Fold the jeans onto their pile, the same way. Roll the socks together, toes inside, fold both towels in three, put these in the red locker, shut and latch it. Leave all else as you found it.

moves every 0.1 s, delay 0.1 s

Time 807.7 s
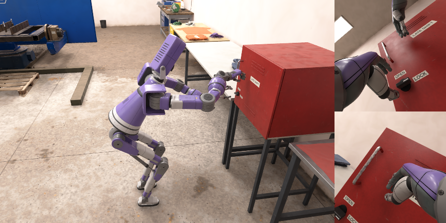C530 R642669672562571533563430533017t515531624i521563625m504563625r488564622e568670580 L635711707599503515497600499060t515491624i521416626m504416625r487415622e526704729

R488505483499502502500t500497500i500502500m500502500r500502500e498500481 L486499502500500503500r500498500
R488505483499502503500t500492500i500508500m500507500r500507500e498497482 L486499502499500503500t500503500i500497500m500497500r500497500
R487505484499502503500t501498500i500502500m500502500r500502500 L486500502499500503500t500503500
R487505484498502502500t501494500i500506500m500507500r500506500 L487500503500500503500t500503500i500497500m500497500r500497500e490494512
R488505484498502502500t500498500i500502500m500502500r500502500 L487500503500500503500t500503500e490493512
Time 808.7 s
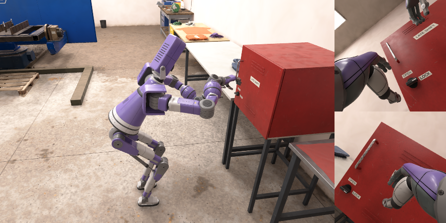C530 R628674655559577526571436530045t515517624i521577625m504577625r488578622e565672563 L620711710598515515485599498076t515498624i521408626m504408625r487407622e514699742

R488505483499502503500t500498500i500502500m500502500r500502500 L486500502499500503500t500503500i500497500m500497500r500497500
R488505484499502502500t500493500i500506500m500506500r500506500 L486499503499500503500
R488505484498502502500t500498500i500502500m500502500r500502500 L486500503500500503500t500503500i500497500m500498500r500498500
R488505484498502502500t500493500i500507500m500507500r500507500e494497485 L486500503500500503500
R488505484499502503500t500498500i500502500m500502500r500502500 L487500502499500503500t500502500i500498500m500497500r500497500
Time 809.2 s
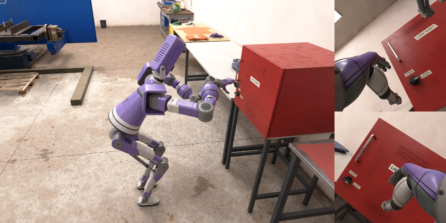C530 R621677646557579522574439529058t515510624i521583625m504583625r487584622e562672555 L613711711597521515480598497084t515503624i521403626m504404625r487404622e507697747

R487505483499503503500t500493500i500506500m500506500r500506500 L486500502499500503500
R488505484t500498500i500502500m500502500r500502500 L487500502500500503500t500502500i500499500
R490504487499502502500t500493500i500507500m500507500r500507500 L489499502500500502500i500499500
R493503491t500489500i500511500m500511500r500511500 L492499501500500501500
R497502495
